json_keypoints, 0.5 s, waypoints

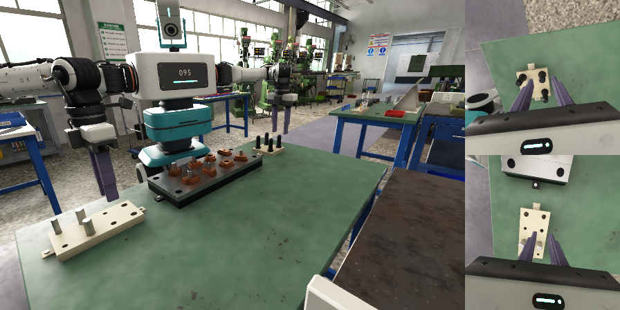R 434 -357 925, 1 0 -100, 98 18 1, 30. L 307 377 920, 0 0 -100, 98 18 0, 48. Base. Camera 966 -387 1184, -75 55 -36, 60 80 -2
{"right": {"points": [433.2, -357.5, 1045.1, 409.0, -361.3, 924.9, 458.6, -352.4, 925.2]}, "left": {"points": [307.4, 377.1, 1040.4, 340.7, 383.3, 920.4, 274.0, 371.1, 920.4]}, "base": [0.0, 0.0, 0.000]}

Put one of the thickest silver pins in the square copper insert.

{"right": {"points": [442.4, -412.7, 1006.9, 417.8, -416.3, 886.9, 467.5, -407.7, 887.0]}, "left": {"points": [307.7, 377.3, 1040.4, 340.8, 383.1, 920.3, 274.0, 371.5, 920.5]}, "base": [-0.7, 0.0, 0.000]}
